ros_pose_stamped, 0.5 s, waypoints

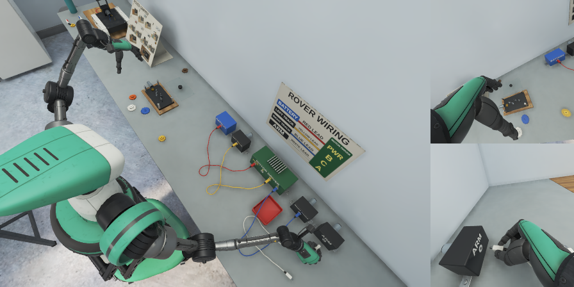R 511 -746 845, 65 -28 -71, -40 -92 0, 2, tips 15 34 125, 16 57 126, 6 45 65, -10 42 59, -21 41 53. L 476 359 1234, 0 0 -100, -100 0 0, 96, tips 15 12 123, 21 -106 124, 4 -106 125, -13 -107 122, -28 -104 102. Base. Camera 116 -448 1911, 40 32 -86, 66 -75 3
right_pose: {position: {x: 0.5105, y: -0.7463, z: 0.8452}, orientation: {x: 0.904, y: -0.189, z: 0.374, w: 0.077}}
right_gripper: {position: 0.0022}
right_thumb: {thumb_x: 0.0153, thumb_y: 0.0336, thumb_z: 0.1253}
right_index: {index_x: 0.0158, index_y: 0.0571, index_z: 0.1264}
right_middle: {middle_x: 0.0064, middle_y: 0.0446, middle_z: 0.0653}
right_ring: {ring_x: -0.0098, ring_y: 0.0416, ring_z: 0.0587}
right_little: {little_x: -0.0213, little_y: 0.0408, little_z: 0.0530}
left_pose: {position: {x: 0.4764, y: 0.3588, z: 1.2338}, orientation: {x: 0.707, y: -0.707, z: 0.001, w: 0.001}}
left_gripper: {position: 0.0960}
left_thumb: {thumb_x: 0.0151, thumb_y: 0.0120, thumb_z: 0.1231}
left_index: {index_x: 0.0211, index_y: -0.1057, index_z: 0.1242}
left_middle: {middle_x: 0.0040, middle_y: -0.1062, middle_z: 0.1253}
left_ring: {ring_x: -0.0125, ring_y: -0.1069, ring_z: 0.1215}
left_little: {little_x: -0.0281, little_y: -0.1044, little_z: 0.1022}
base: {forward: 0.0000, left: 0.0000, turn_left: 0.000}

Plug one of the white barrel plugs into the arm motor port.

right_pose: {position: {x: 0.5340, y: -0.7500, z: 0.8479}, orientation: {x: 0.911, y: -0.155, z: 0.377, w: 0.063}}
right_gripper: {position: 0.0005}
right_thumb: {thumb_x: 0.0160, thumb_y: 0.0429, thumb_z: 0.1229}
right_index: {index_x: 0.0172, index_y: 0.0484, index_z: 0.1240}
right_middle: {middle_x: 0.0064, middle_y: 0.0447, middle_z: 0.0650}
right_ring: {ring_x: -0.0099, ring_y: 0.0416, ring_z: 0.0588}
right_little: {little_x: -0.0210, little_y: 0.0409, little_z: 0.0530}
